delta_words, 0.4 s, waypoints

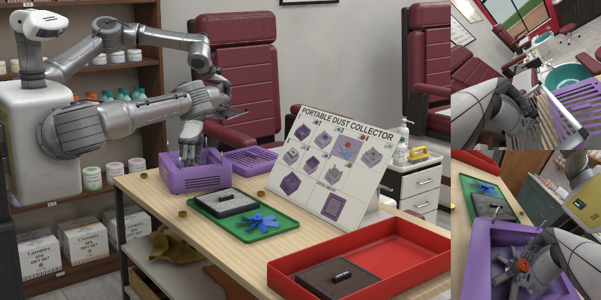R -113 606 1725, 1 100 0, -37 0 -93, 30, tips 15 27 133, 25 74 135, 7 74 135, -11 43 67. L -17 466 1957, 0 100 0, -60 0 -80, 7, tips 16 -37 134, 25 -60 135, 6 -59 134, -11 -47 60. Base. Camera 669, 0 31 95, 100 1 0

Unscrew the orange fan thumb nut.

R right 1 down 1 near 2 tipaway 1 cw 53 close 2t500502501i500497500m500496500r500500504 L up 1 close 7t494480493i499509496m500509495r500501500 B500500500
